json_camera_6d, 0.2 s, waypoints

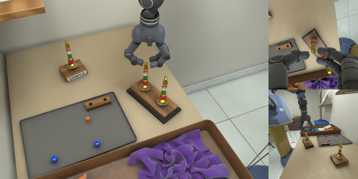R 45 -93 941, -2 66 75, 100 -2 4, 19, tips 0 -22 159, 15 20 160, -15 20 160. Base. Camera 820, 1 -66 -75
{"arm": {"position": [0.045, -0.093, 0.941], "rotation": [-0.043, -0.750, 0.660, 0.999, -0.022, 0.040], "gripper": 0.019, "thumb": [0.000, -0.022, 0.159], "index": [0.015, 0.020, 0.160], "middle": [-0.015, 0.020, 0.160]}, "base": [0.000, 0.000, 0.000]}

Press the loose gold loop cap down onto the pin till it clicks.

{"arm": {"position": [0.046, -0.103, 0.931], "rotation": [0.018, -0.750, 0.662, 0.999, 0.034, 0.012], "gripper": 0.019, "thumb": [0.000, -0.022, 0.159], "index": [0.015, 0.020, 0.160], "middle": [-0.015, 0.020, 0.160]}, "base": [0.000, 0.000, 0.000]}
